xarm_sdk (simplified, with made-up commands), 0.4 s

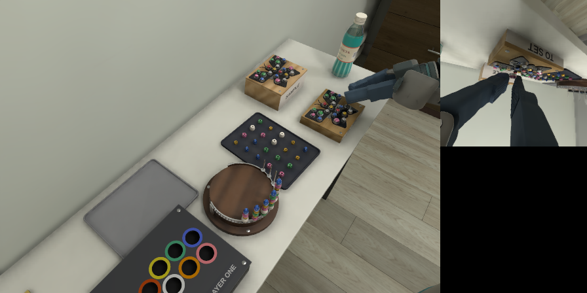R 331 -493 68, 85 14 -51, -9 99 13, 10. Base. Camera 410 145 565, 25 -58 -78, -92 -39 0
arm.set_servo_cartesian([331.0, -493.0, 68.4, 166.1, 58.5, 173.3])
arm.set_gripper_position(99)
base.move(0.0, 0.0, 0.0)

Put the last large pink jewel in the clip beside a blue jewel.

arm.set_servo_cartesian([331.6, -492.6, 53.7, 166.1, 58.5, 173.3])
arm.set_gripper_position(85)
base.move(-0.1, -0.2, 0.0)
